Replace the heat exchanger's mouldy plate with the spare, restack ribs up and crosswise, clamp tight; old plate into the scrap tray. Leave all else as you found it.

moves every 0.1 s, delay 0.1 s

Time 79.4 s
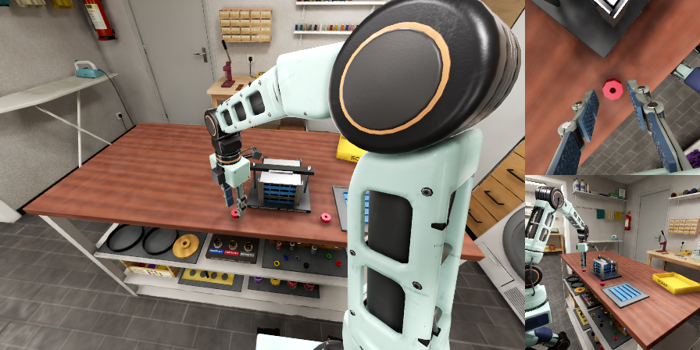C540 R476615347500600500572500431043e526511283 E506540

R500447500499522500500
R504452502499522500512
R511463508500521500500
R522476516500520500536
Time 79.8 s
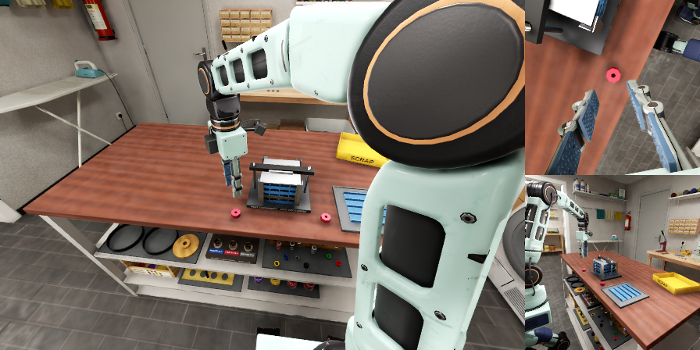C540 R478592348500600500543500410049e527508276 E506540

R533492524499519500500
R541502529499519500540
R545506531500519500530
R545505531500519499539
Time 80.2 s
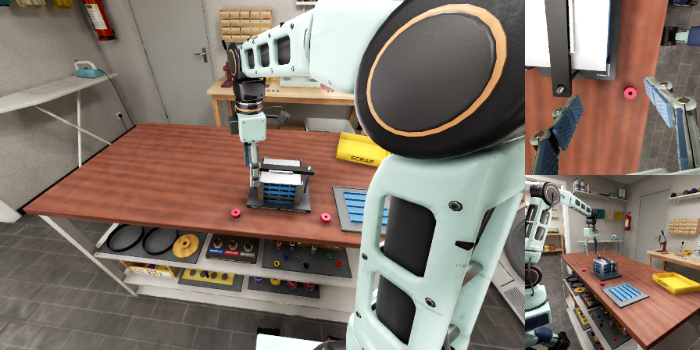C540 R492591358499600499518500402095e529509278 E506540

R543505530500518499500
R538505528500515499522
R530504521501512500500
R519503513501508500500
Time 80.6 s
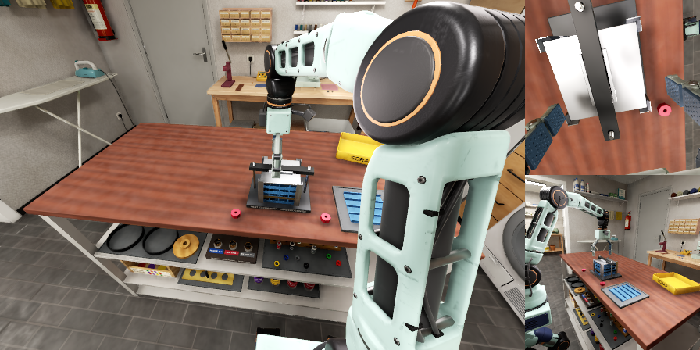C540 R511593371500600499491499400138e533512287 E506540

R508500505
hold
R500500500
hold
R500504500
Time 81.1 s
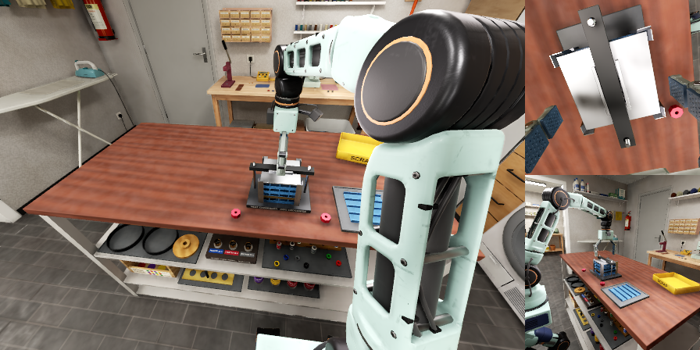C540 R513593373500600500488500401138e533513288 E506540

R500514500
R500525500
R500533500
R500536500
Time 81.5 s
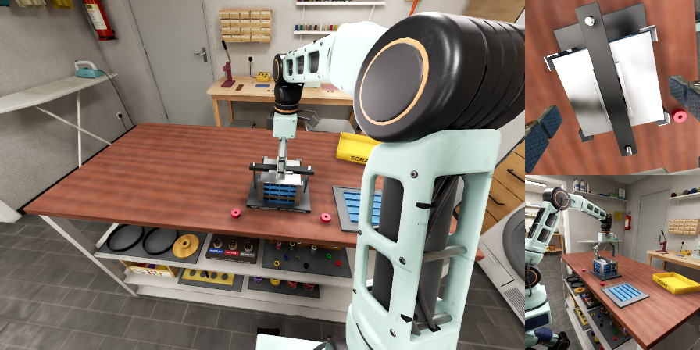C540 R513599373500600500489500401138e533513289 E506540

R500534501
R500529500
R500521500
R500513500
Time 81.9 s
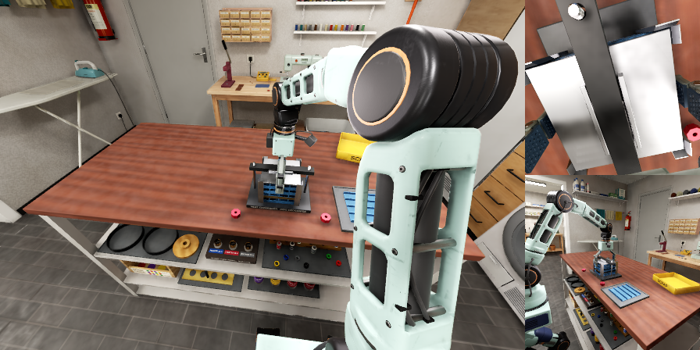C540 R513615373500600499489499401138e533515293 E506540

R500506500
hold
hold
R500500500500500500481
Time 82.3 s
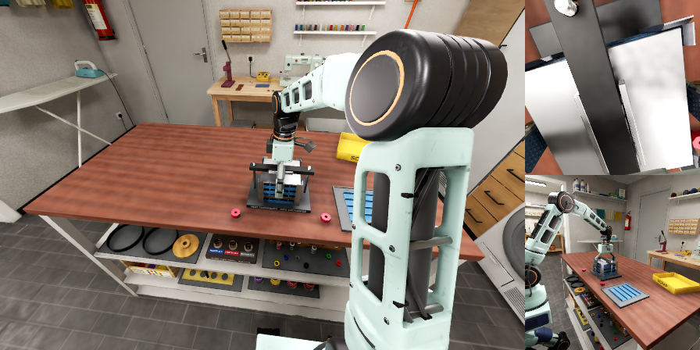C540 R513617373500600500489500401138e533515293 E506540

hold
hold
hold
hold
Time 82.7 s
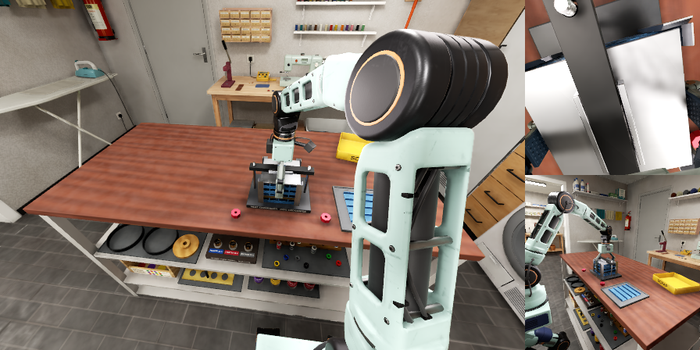C540 R513617373500600500489499401129e533515293 E506540

hold
hold
R500495500
R500489500
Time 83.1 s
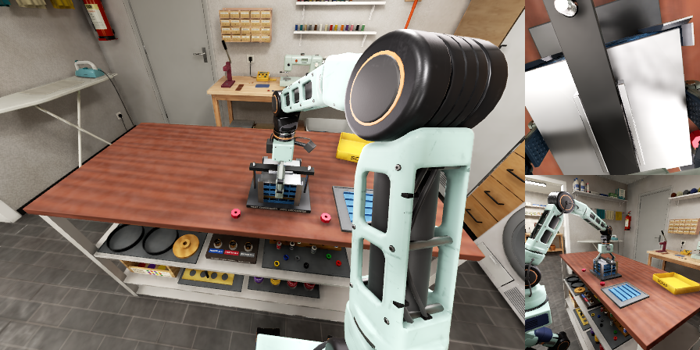C540 R513617373500600499489499401128e533515293 E506540

R500479500
R500471500
R500463500
R500460500
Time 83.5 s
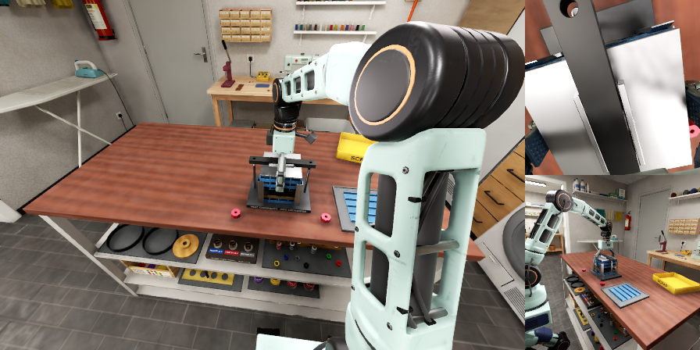C540 R513606373500600500489500401128e533514290 E506540

R498463499
R495469499
R488477499
R481485498
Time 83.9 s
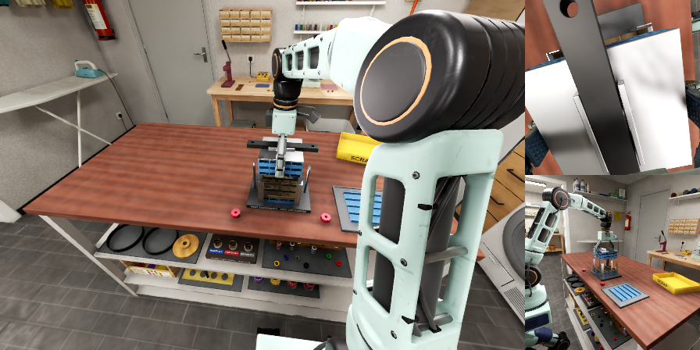C540 R512593373500600500488500401128e533513288 E506540

R472492498
R465496497
R456499496
R450499495
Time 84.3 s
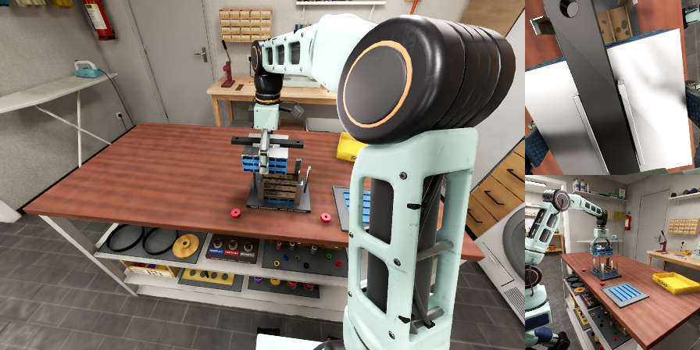C540 R496591371500600499488499401128e528514290 E506540

R446498495
R446498495
R446498495
R448498495
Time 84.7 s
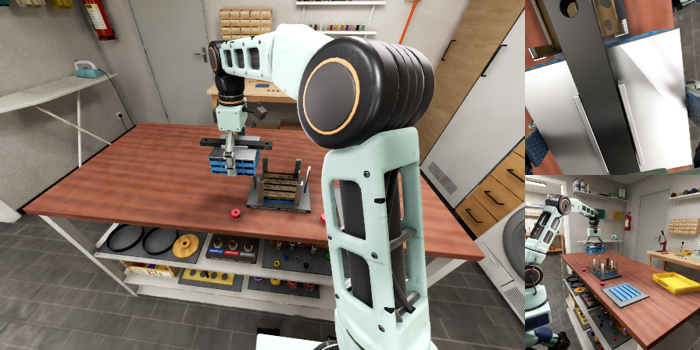C540 R472591369501600499488500401128e519518295 E506540

R453500496
R460503496
R470508497
R478515498
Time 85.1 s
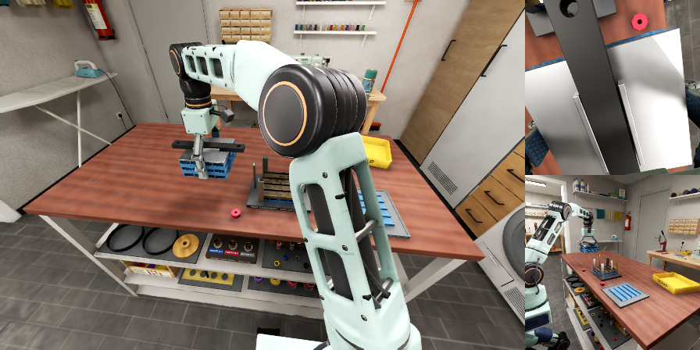C540 R456592368501600500489500401128e511522298 E506540

R487525499
R495534500
R499539500
R500539500
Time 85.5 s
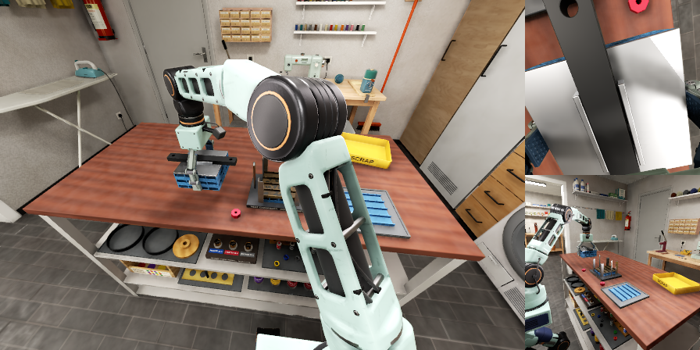C540 R451606367500600500489500401128e508525301 E506540

R500534500
R501529500
R501520500
R501512500
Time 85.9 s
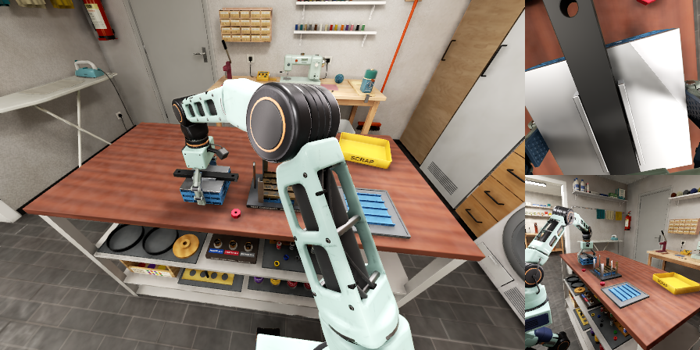C540 R451622367500600500489500401128e507528304 E506540

R500505499
hold
hold
hold
hold
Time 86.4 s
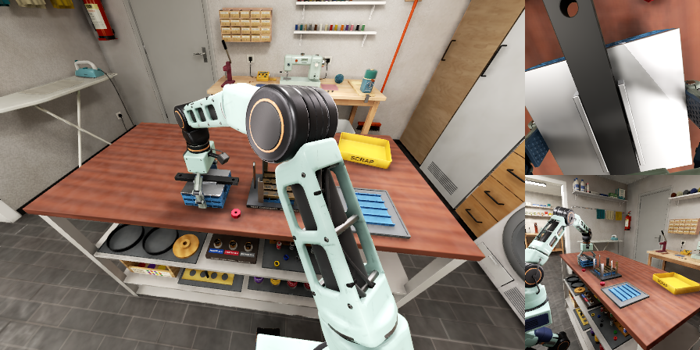C540 R451623367500600500489500401128e507528304 E506540

hold
R501503500
R501508500
R500511500
R500510500
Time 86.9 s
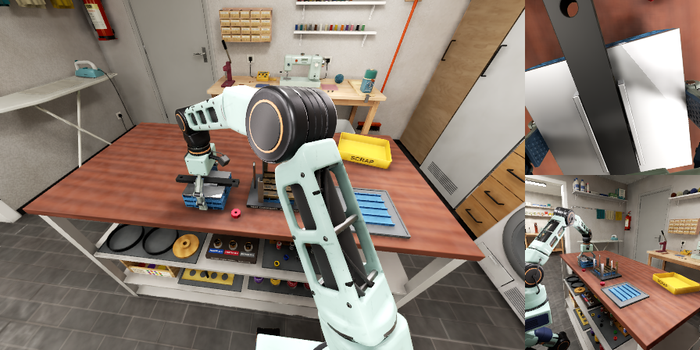C540 R451626367500600500489500401128e507529305 E506540

R500507500
R500504500
R500501500
hold
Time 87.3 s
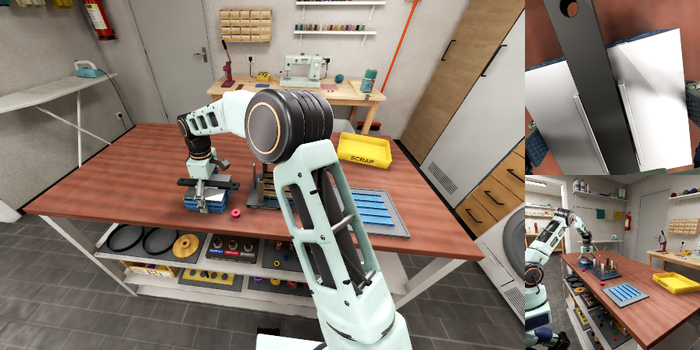C540 R451630367500600500489500401128e506530306 E506540

hold
R500502499500500500510
hold
hold
hold
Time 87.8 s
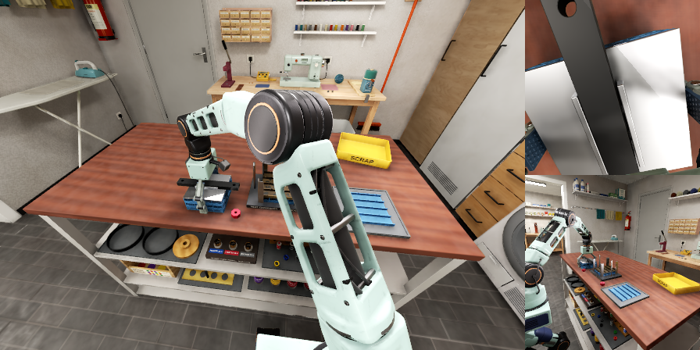C540 R451630367500600499489500401138e506530306 E506540

R500494500
R500483500
R500469500
R501458500
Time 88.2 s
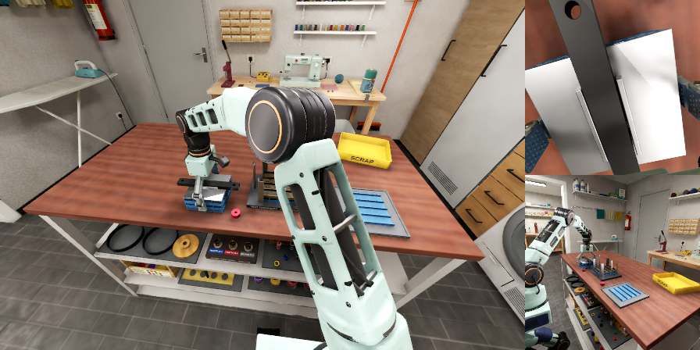C540 R451625367500600500489500401138e507529305 E506540

R506453500
R514452501
R523455502
R532460502
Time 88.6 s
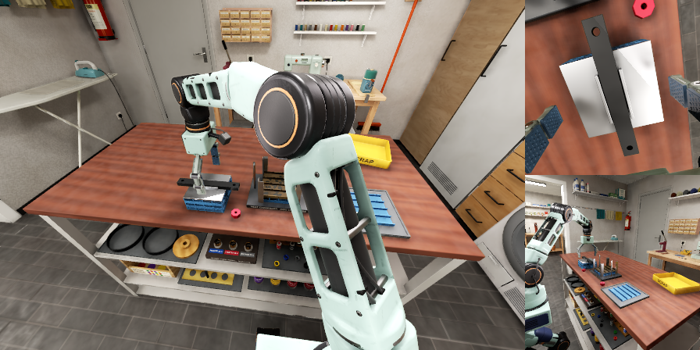C540 R455605368500600500489500401138e510524301 E506540

R540470503
R547481504
R551491505
R552497505
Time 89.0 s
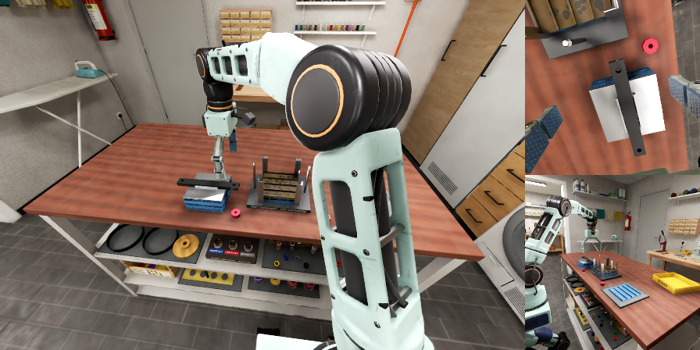C540 R476593369500600500489500401138e521517294 E506540

R552500505
R552500504
R552500504
R550500504
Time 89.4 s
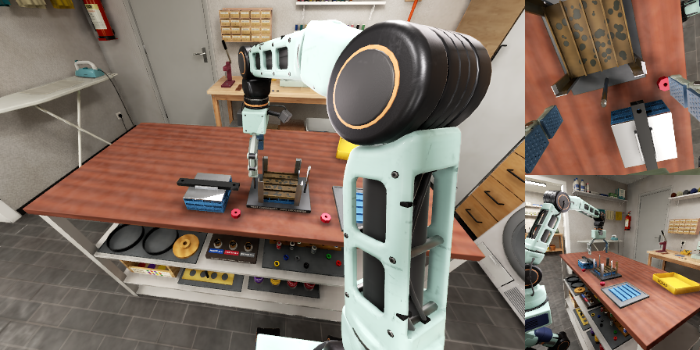C540 R496593371499600500489500401138e528514290 E506540

R542501504
R531500503
R518500502
R507500501
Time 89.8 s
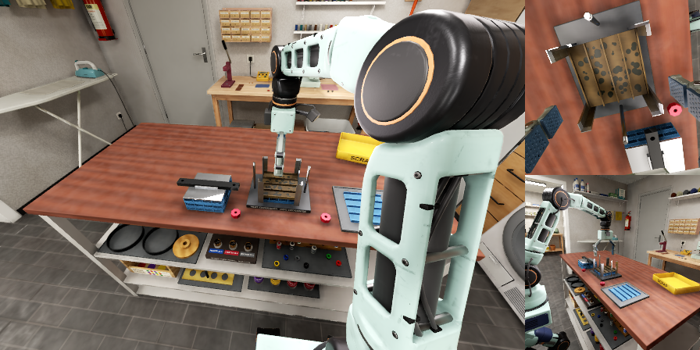C540 R512593373499600500489499401138e533513288 E506540

hold
hold
hold
R500509500501500507500
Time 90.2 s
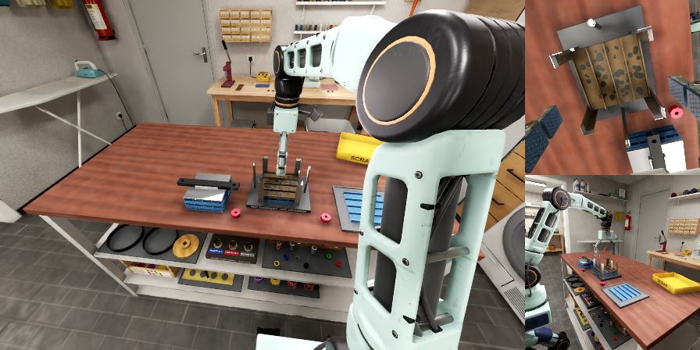C540 R513593373500600499489499401138e534513288 E506540

R501518500502500515500
R503526500502501518500
R501530501502500516500
R500532501501500509500
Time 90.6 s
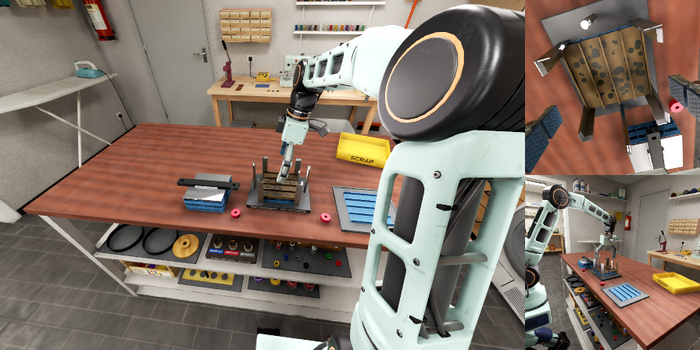C540 R514604373477597502489499401138e540512287 E506540

R500530500
R500527499
R501525500501500500500
R501519500
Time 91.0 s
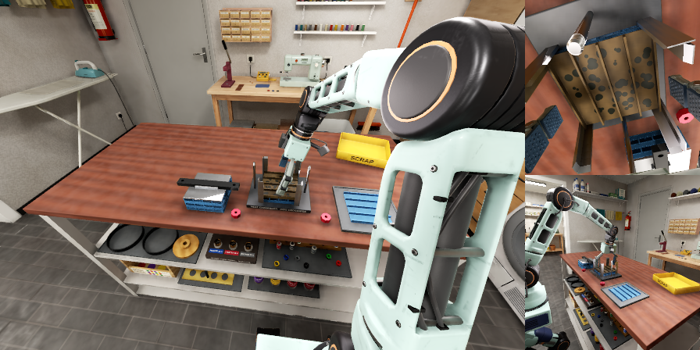C540 R514616373474597503488500401138e541514290 E506540

R500513500
hold
R500502500500500500483
hold
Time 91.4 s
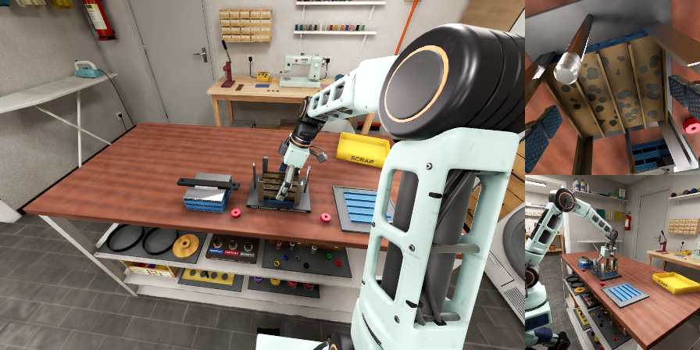C540 R514619373474597503489500401137e541515291 E506540

hold
hold
R500498500
R500489500
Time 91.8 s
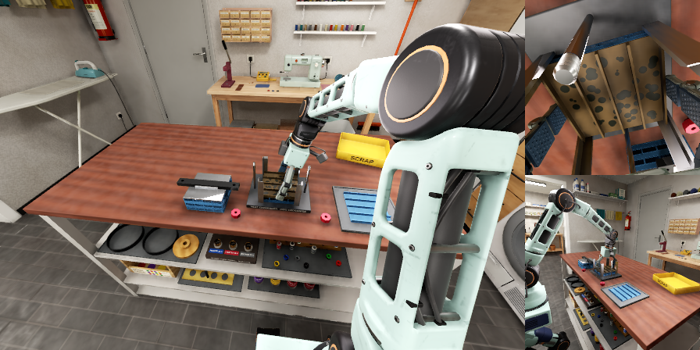C540 R514619373474597503489500401129e542515292 E506540

R500477500500500500504
R500466500
R500460500
R500457500
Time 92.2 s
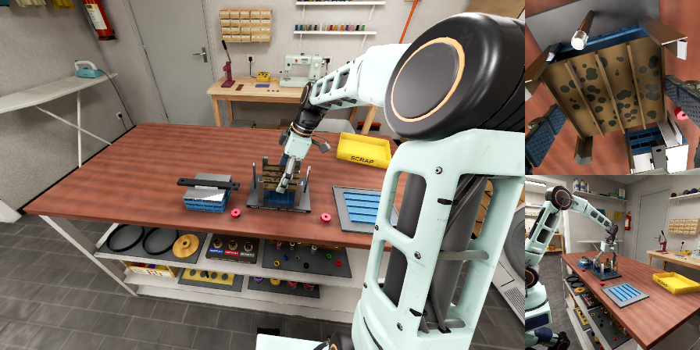C540 R514606373474597503489500401129e541512287 E506540

R502458500500501500500
R509467504500505500500
R519478508499510500500
R532489514499517501500
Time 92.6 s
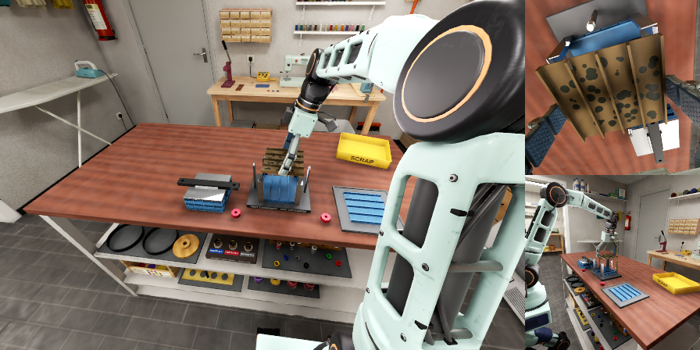C540 R517592374475597504483500401129e540511284 E506540

R541497518500523500500
R547500520501526500500
R548500521501527499500
R548500520500526500500
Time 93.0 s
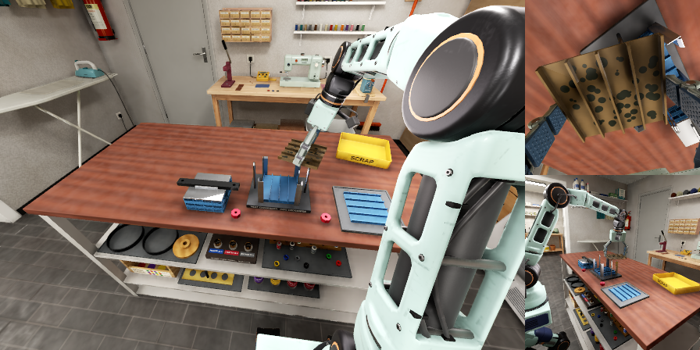C540 R535591382477597513450499413129e543512286 E506540

R548502520500526500500
R548506520501527499500
R548510520501528499500
R546515519500528499500
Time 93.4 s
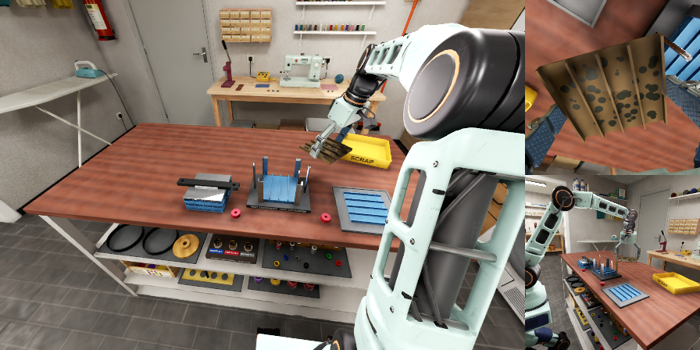C540 R556592391484597520420499440129e547515290 E506540

R546519519500529500500
R544521519501528500500
R544520518501528499500
R544520518500528499500
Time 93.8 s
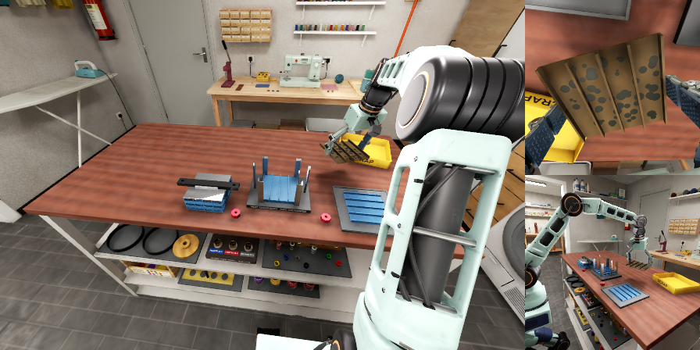C540 R578602400496597525401499485129e552522300 E506540

R543521519500528499500
R543521519501527499500
R539518516501525499500
R530513512501520500500
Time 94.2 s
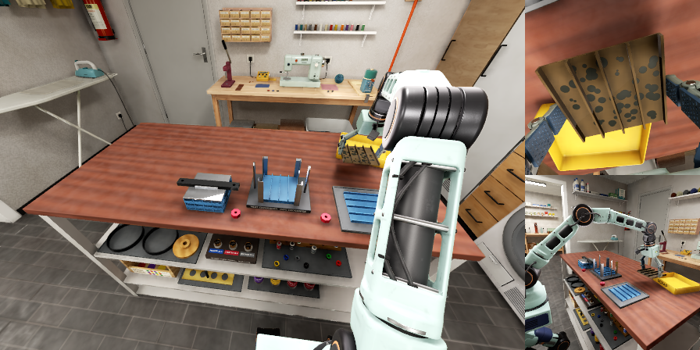C540 R595610407506597524402500522129e555530309 E506540

R520509509501513500500
R510504504500507499500
R503501501
hold
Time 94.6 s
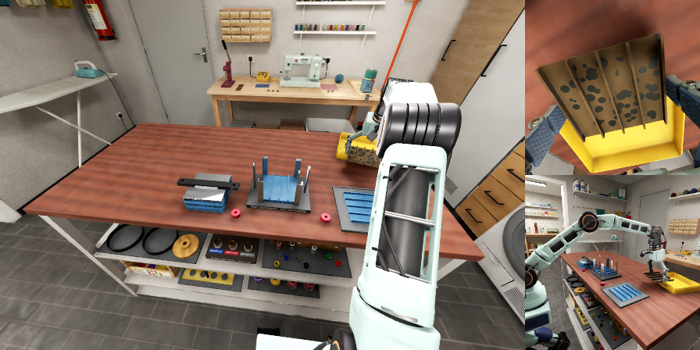C540 R602613410510597523408501539129e557538315 E506540

hold
R505498510504500499500
R510496521508500497500
R513495528511500496500
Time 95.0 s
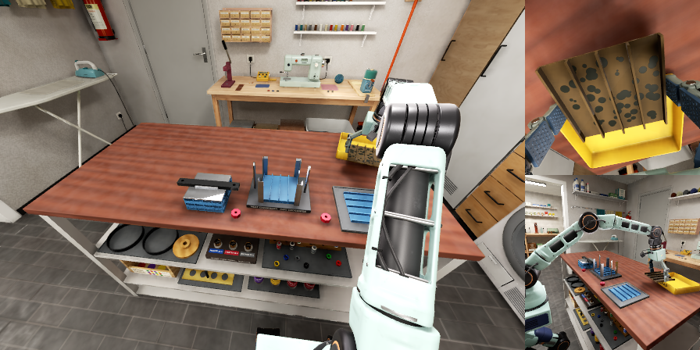C540 R604613415512595528408500539129e558539316 E506540

R515493532513500495500
R516492534513500494500
R516493534513500494500
R516492534513500494500
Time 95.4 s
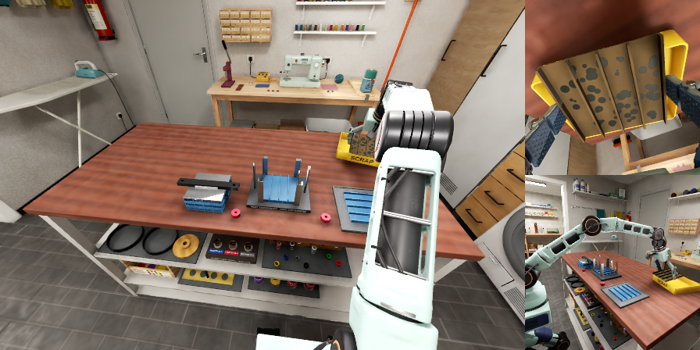C540 R610610427518588543408500539129e559541317 E506540

R515493533513500494500
R514495531512500495500
R512499526511500496500
R508509516507500497500
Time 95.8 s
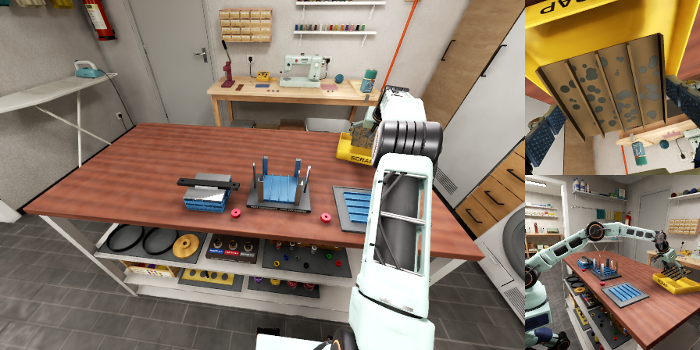C540 R617608441525578557408500539129e562547321 E506540

R503519507
R500525502501500499500
R500525500501500500500
R500518500
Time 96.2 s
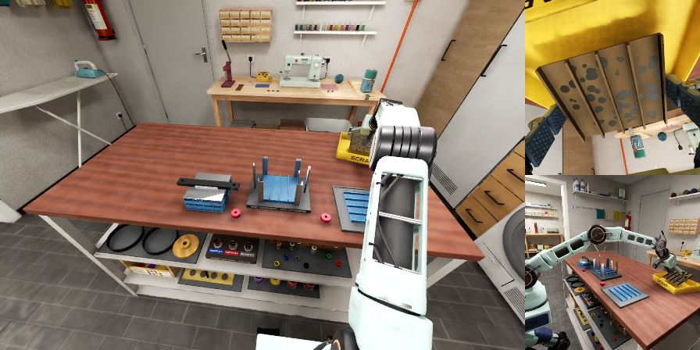C540 R618617444526575561408501539129e562551322 E506540

R500512499
R500509499
R500508500500500500505
R500508500
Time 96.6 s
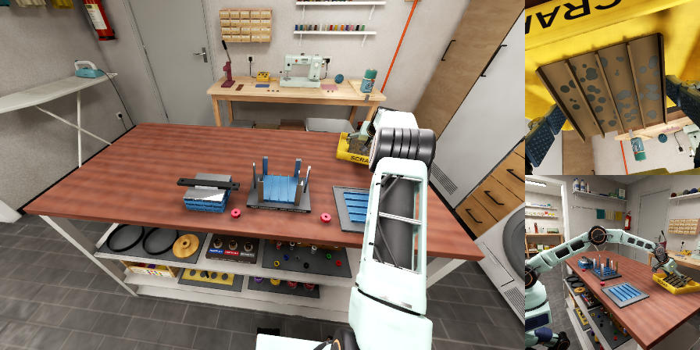C540 R618622444526574561408500539129e563552323 E506540

R499508500500500500506
R500512500
R500513500
R500509500
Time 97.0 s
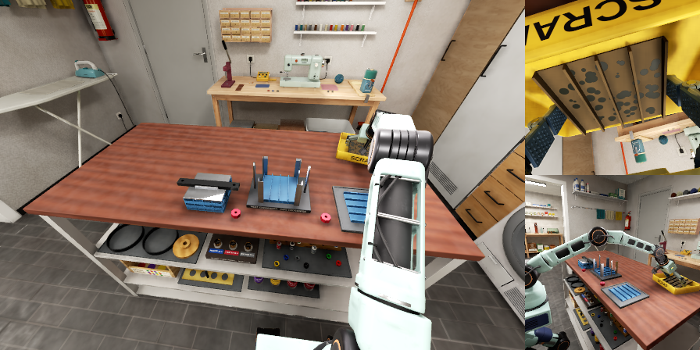C540 R618625444527574561408501539129e563553324 E506540

R500510500
R500508500
hold
hold
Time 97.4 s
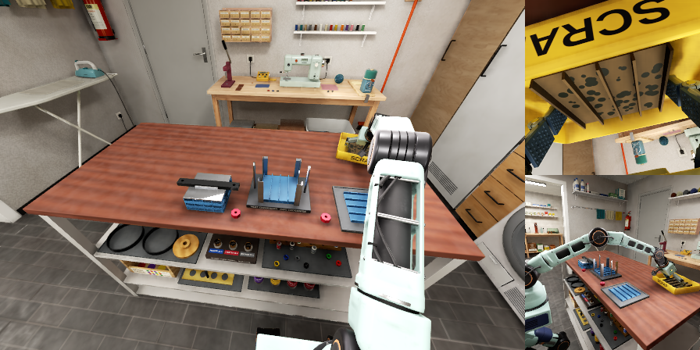C540 R618627444526575561408501539129e563554324 E506540

hold
R500501501500500500510
hold
hold
hold
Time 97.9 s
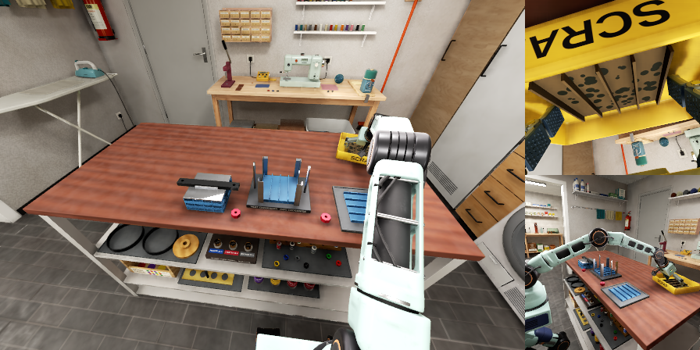C540 R618628444526575561408501539138e563554324 E506540

R500493500
R500483500
R499474498
R498472495499502501500
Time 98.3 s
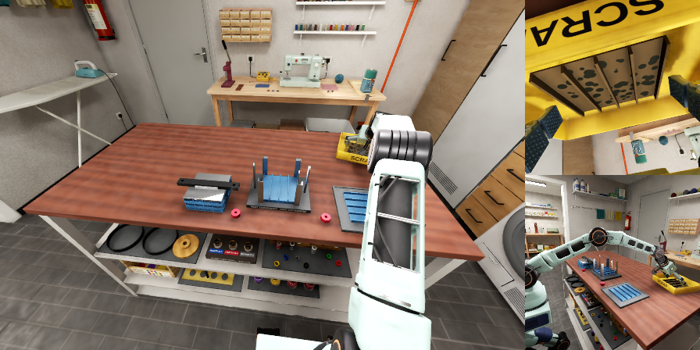C540 R618624444527575561408501539138e563553324 E506540

R495478487497505502500e485485496
R491489475495510502500
R487497463493514504500
R485500454492517505500
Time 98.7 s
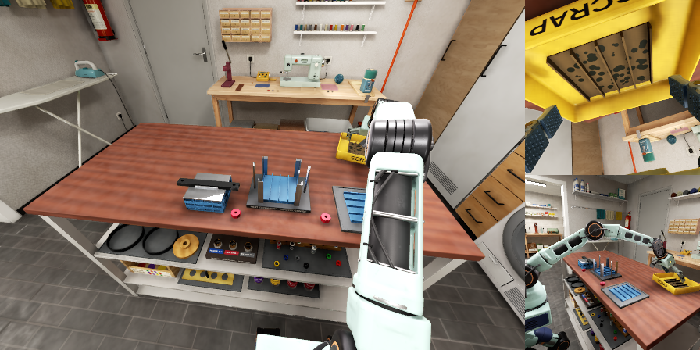C540 R615615436530578554413500549138e553542320 E506540

R484502450491519506500
R482502449490520507500
R483502449491520508500
R483502448491520509500
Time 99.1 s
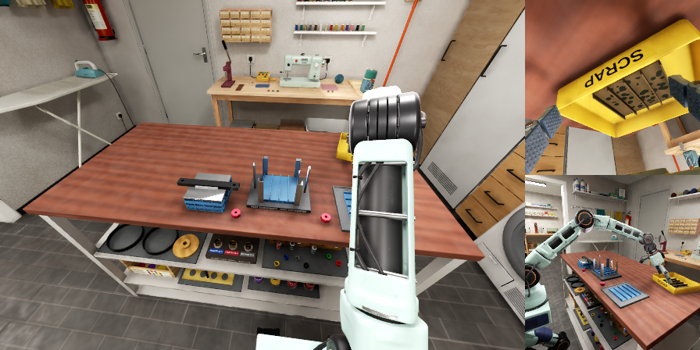C540 R609616417535586537427500569138e544534316 E506540

R482503448491520510500
R481503448492521510500
R481503448493522511500
R482503448494522512500
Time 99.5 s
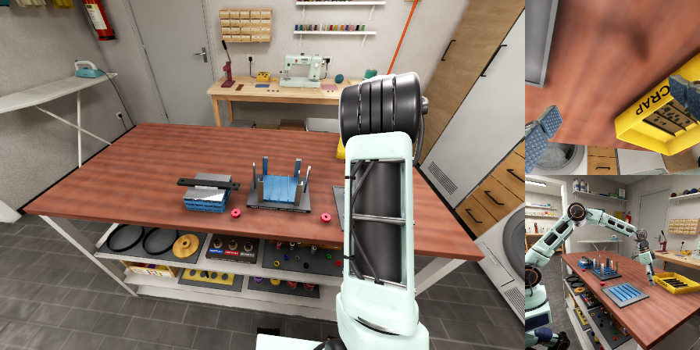C540 R600616392530594515455500589138e536525307 E506540

R482504449495522513500
R482503449496522513500
R482502451497522513500
R482503452497521512500
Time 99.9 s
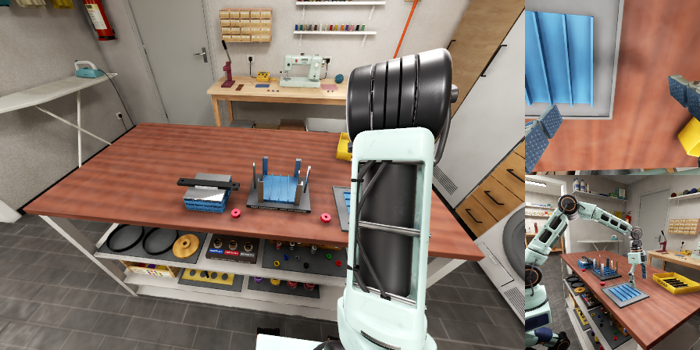C540 R593617369515599503487499599138e535518298 E506540

R484503459498517510500
R489502470499513508500
R494501482499508506500
R497501492
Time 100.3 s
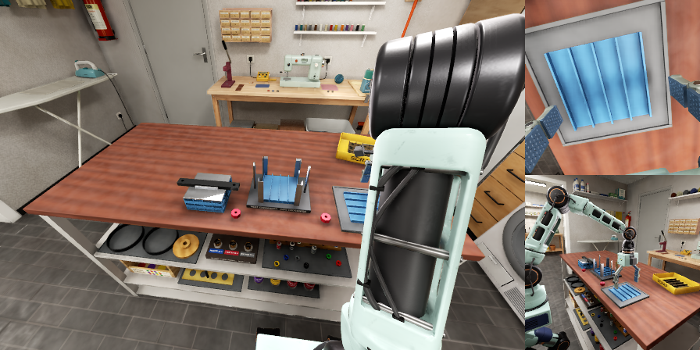C540 R587618354501600500510500599138e536514290 E506540

hold
R500500500500500500500
hold
hold
